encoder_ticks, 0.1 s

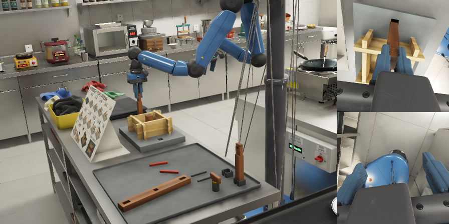R joints 20 -21 140 0 -104 -1, 325 -302 200, 24 -8 -97, -32 -95 0, 94. L joints 10 25 88 0 -112 -56, 570 300 200, 1 0 -100, -72 -69 -1, 14. Torso joints 834. Base. Camera -210 2058 719, 32 -90 -31, -95 -31 -7
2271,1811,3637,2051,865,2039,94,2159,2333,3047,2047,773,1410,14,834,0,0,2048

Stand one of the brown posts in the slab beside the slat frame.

2272,1811,3636,2052,866,2039,94,2160,2336,3029,2049,777,1413,0,834,0,0,2048
